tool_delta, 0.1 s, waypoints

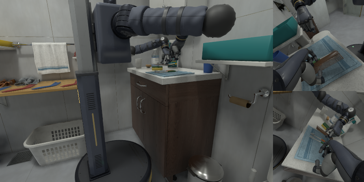R 231 47 867, 0 100 0, -16 0 99, 14, tips 17 26 106, 17 67 108, 6 43 74, -10 40 66, -21 39 59. L 217 84 1074, -18 98 -6, -33 0 95, 22, tips 17 -21 107, 17 -71 108, 6 -44 65, -10 -41 58, -22 -41 52. Base. Camera 1000, -1 26 97, 100 3 0

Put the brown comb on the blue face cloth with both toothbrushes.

R500500500t500500500i499500500m500500500r500500500l500500500 L501469516500500501485t500496499i501504498m500500500r501501501l501501500 B500500500
